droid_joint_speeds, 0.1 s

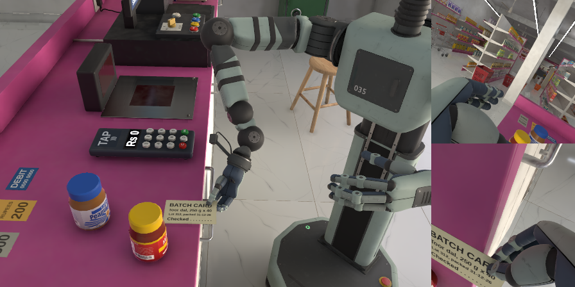R joints 99 39 42 116 4 49 121, 557 -149 0, 97 25 1, 1 -1 -100, 0, tips 13 36 105, 17 44 104, 3 44 105, -11 43 102. L joints 143 60 28 106 -19 -14 9, 554 165 323, 6 -98 -16, -99 -5 -9, 81, tips 13 10 103, 18 -89 104, 3 -89 105, -11 -90 102. Torso joints 748. Camera 1002 333 707, -54 -57 -62, -73 69 1

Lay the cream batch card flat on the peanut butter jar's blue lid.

[0.07, 0.03, 0.04, 0.05, 0.12, -0.01, 0.07, 1.00, 0.000, 0.000, 0.000, 0.000, 0.000, 0.000, 0.000, 0.000, 0.000, 0.000, 0.000, 0.000, 0.01, 0.00, 0.00, 0.00, 0.00, 0.00, 0.00, 0.00, 0.000, 0.000, 0.000, 0.000, 0.000, 0.000, 0.000, 0.000, 0.000, 0.000, 0.000, 0.000, 0.000]
